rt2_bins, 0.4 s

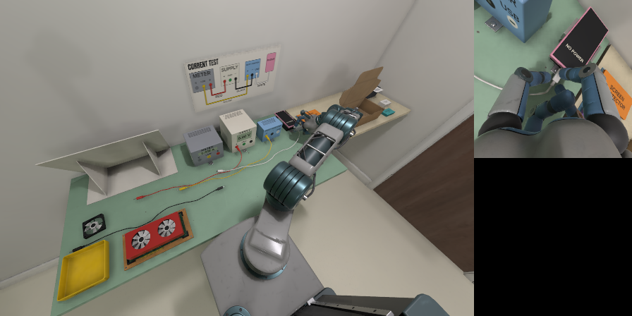R 517 -562 49, 59 9 -80, -1 -99 -12, 17, tips 0 -18 157, 29 0 157, 0 18 158, 24 0 98. Base. Head -28 51. Camera 7 128 737, 55 -29 -78, -46 -89 0

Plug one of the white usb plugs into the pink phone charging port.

0 128 129 129 108 120 127 228 128 128 128 128 128 128 128 128 128 128 128 128 128 128 128 128 128
